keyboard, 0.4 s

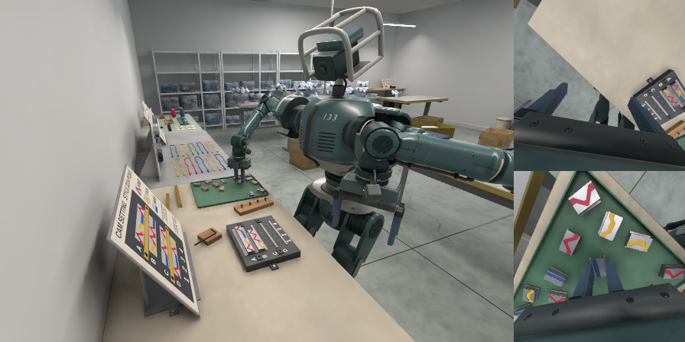R -92 544 1200, 0 100 0, 95 0 -32, 21. L 237 341 481, 0 100 0, -82 0 57, 110. Base. Camera 574, 0 38 92, 100 0 0

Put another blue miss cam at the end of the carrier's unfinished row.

R> a1 r37 s29 q15 x9
